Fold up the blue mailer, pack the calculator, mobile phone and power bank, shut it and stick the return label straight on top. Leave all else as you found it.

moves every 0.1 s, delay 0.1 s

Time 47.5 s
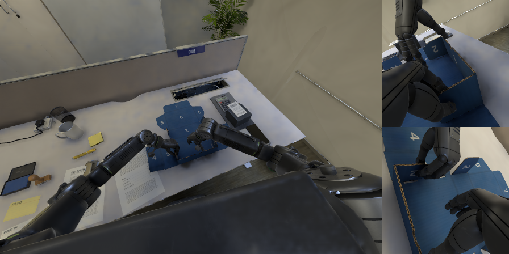C557 R507659319527594479426534558080t512493604i517586605m504585605r489586602l477585587e582607286 L478668315525593474409514461000t513469604i517458604m503458606r489458603l477459591e413610257

R504533492e500492511
R501528498e497496507
R500521501
R499517502
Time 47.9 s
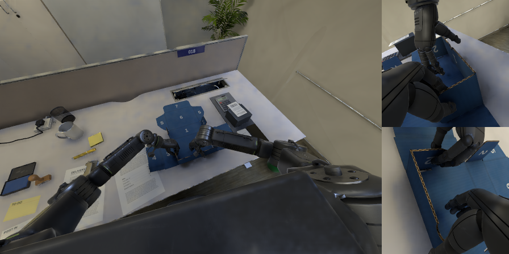C557 R509668316530592475430539559080t512493604i517586605m504585605r489586602l477585587e582606289 L478668315525593474409514461000t513469604i517458604m503458606r489458603l477459591e413610257

R499514502
R499511501 Lt500490497i500504498m501504498r501503499
R500508500 L501498499t500497499i500501499m500501499r500501500
L501496499t500501500i500499500m500499500r500499500
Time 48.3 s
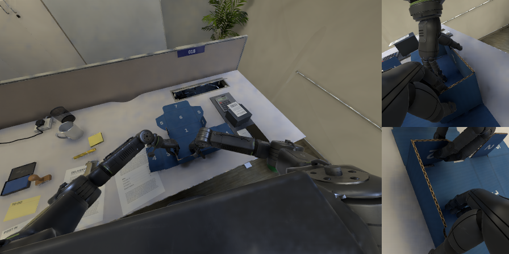C557 R508672317530592476429539559080t513492604i517585605m504584605r489586602l477585587e581607289 L478668315525593474409514461000t513469604i518457604m503458606r489459603l477459591e413610257

Ri501501500 L500496499t500501500r500498500l500498500
Rt499503500m500503500 L500493500501500500500t500502500i500498500m500498500r500497500l500497500
Rt499503501i501502500 L498476504506499502500t500502500i500498500m500497500r500497500l500496500
Rt498503501m500504501 L495459510511498504500t500506500i500493500m500493500r500493500l500494500
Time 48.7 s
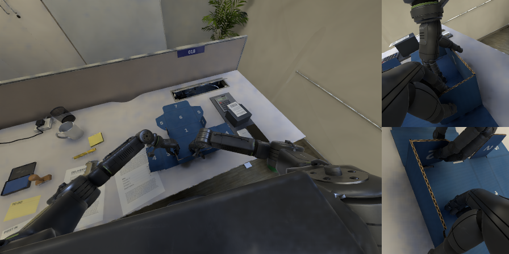C557 R508673317529593476429537560079t514492604i517584605m503583605r489586602l477585587e581607289 L478667315525593474409514461003t512471604i518456604m503456606r489456603l477457591e411609257

L489453522516498506500t500511500i500487501m500484500r500484500l499487501
Ri502504499m500505500 L483460535518498507500t500511501i500486501m500488500r500487500l499484501
Rt498503501 L478474549518498508500t500506500m500489499r501492499
L475487556517498507500r501495499l500492500
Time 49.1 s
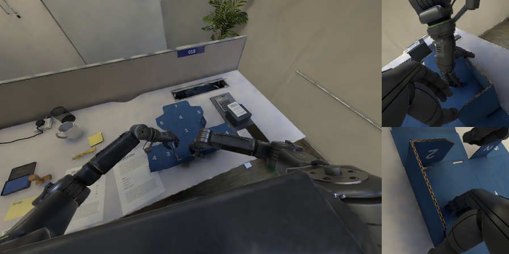C557 R508673317529593477429537560079t513492604i517584606m503584605r489586602l477585587e581607289 L474653324519598492409514462026t512482605i518443605m503443606r489442603l476443592e406604259

Rt498503501i501504499m500506500 L474498560512499505500i500498500m500497500
L474508558507499503500t500493500i500504500m500503500r500503500l500503500
Rt498503501 L480527544t500494500i500506500m500504500
Ri501504499m500507501 L488543527m500505500
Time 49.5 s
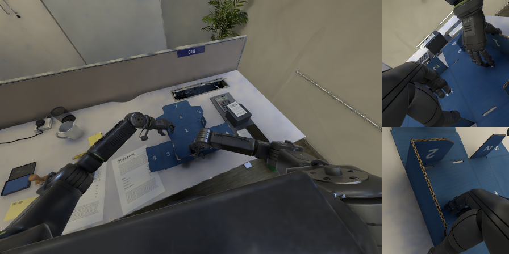C557 R508673317529593477429537560078t513494605i518585606m503584605r489586602l477585587e581607289 L465653344513599505409514462026t512479604i518442606m503441605r489441602l476440592e412601268

Rt497502500m500507500 L494539512t500496500i500506500m500505500r500505500l500506500
Rm500508500 Lt500497500i500506500m500505500r500505500l500506500
Lt500497500i500506500m500505500r500505500l501506500
Rt498501500m500509500 Lt500496500i500506500m500505500r500505500l501507500
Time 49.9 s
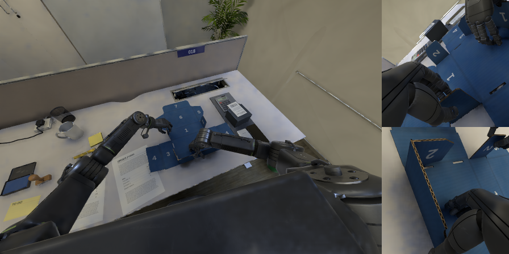C557 R508672317529593477429537560078t512495605i518587605m503583605r489586602l477585587e581607289 L463664348513599505409514462014t513474604i518449606m503447605r489448602l476446592e419603271

Rt498500500 Lt500496500i500506500m500505500r500505500l500507500
Ri500501500m500510500 Lt500496500i500506500m500505500r500505500l500506499
Rt498500500 Lt500496500i500505499m500505500r500505500l500505499
Rt498500500i499500500m500511500 Lt500496500m500505500r500505500
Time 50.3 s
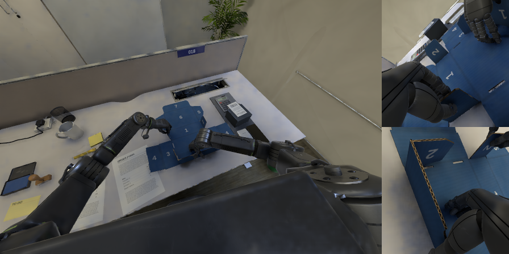C557 R508672317529593477429537560079t512494604i518587605m503583605r489586602l477585587e581607289 L463664348513599505409514462004t513470604i518455606m503453605r489453602l477454592e419603271

Rm500511499 Lt500499500m500501500r500505500l500503500
Rm500512499 Lt501494498i499505499m500500499r500506500l500504500
Ri500499500 Lt501488495i499507497m500501498r501502499
Lt502484493i499509497m501502498r501503499
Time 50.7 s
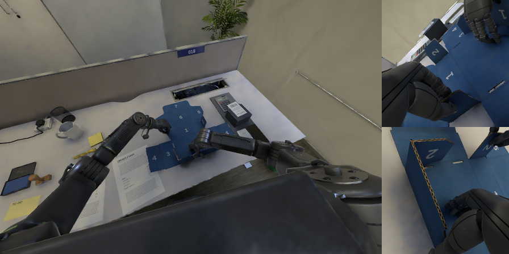C557 R508672317529593477429537560080t512493604i518587605m503584605r489586602l477585587e581607289 L463664348513599505409514462001t513470605i517458605m503455605r489457603l477458592e419603271

Ri500499500m500513499 Lt502484494i500507497r501504498
L502499497503499502500i499509497m500502500r501504498l500501500
Ri500498501m500514498 L504497492506498505500e484502488
L506496487511497508500i499507497
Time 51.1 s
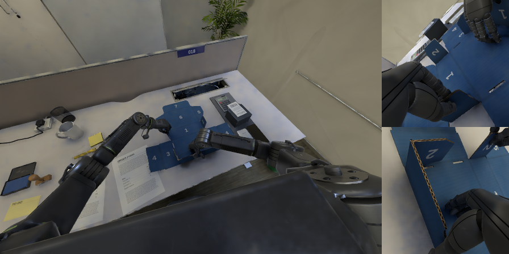C557 R508672317529593477429537560080t512493604i518587605m503584605r489586602l477585587e581607289 L463664348512599507409513462000t513469604i517459605m504456604r489457603l477460591e417603269

Rt499502500 L509495483515497511500
Rm500515498 L511496480519497512500
L512497479520498512500
L513498478521498512500
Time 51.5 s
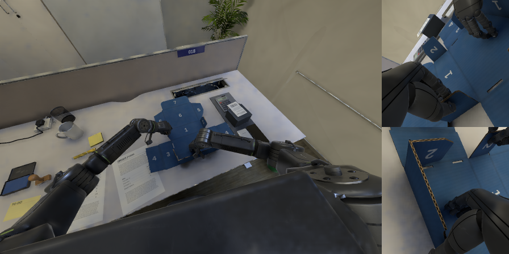C557 R508672317529593477429537560078t513494604i518585605m504584605r489586602l477585587e581607289 L465662344498597524409508460000t512469604i517458605m503457604r490457603l477460591e410605261

Rm499516498 L514501477521499512500
L514503478521499513500
Ri500501500 L514505478521499513500
Rm498516498 L513508478520499513500
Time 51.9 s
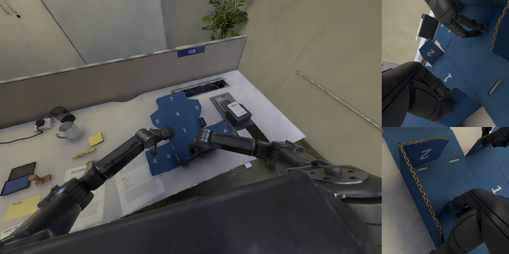C557 R508672317529593477429537560079t513494604i518585606m504585605r489586602l477585587e581607289 L469662338485587546408505461000t511468604i517458605m503456605r490457602l477460591e410612251

R502505500t499502500 L512511478519499513500
Rt499503500 L510513478516499511500t505486495m501502499r500503499
Rt499504500 L509516478510500507500
L508519479505500504500
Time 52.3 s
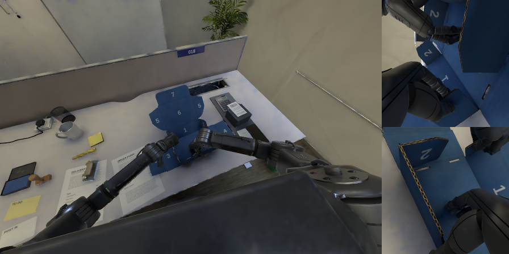C557 R508672317529593477429537560077t513495604i518585606m504585605r489586602l477585587e581607289 L472664332474573563408501461000t511468604i517457606m504457604r490458602l476460591e416619239

L507521481
Rt499501500m498516498 L505521487500498500500t506485495m500502499l504501499
L504520495500496500500
L503518501499494500500
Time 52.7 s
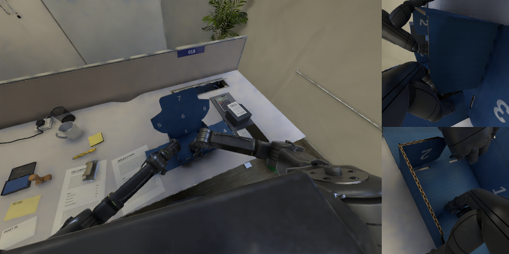C557 R508672317529593477429537560075t513497604i518585606m504585605r489586602l477585587e581607289 L474670327472570565408500460000t511469604i517457605m504457604r489458602l477459592e421622234

Rt499500500 L503517505499492500500t506486495l500501500
Rm498516497 L502517507499491500500
Rm498515497 L502517508499491500500
Rt499499501 L500516506499492500500
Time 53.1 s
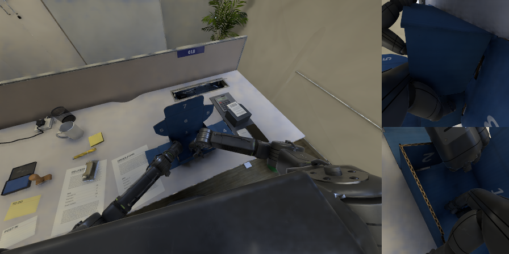C557 R508672318529593477429537560076t513497604i518585606m503587605r489586602l477585587e581607290 L476673328467570563412501453000t513468604i518457606m504457604r489459602l477459592e428624233

Rt500497501 L498514504t501487495i499510496m500501499
Rt500496500m498514498 L497511502
L496507501
Rm498514498 L496506501
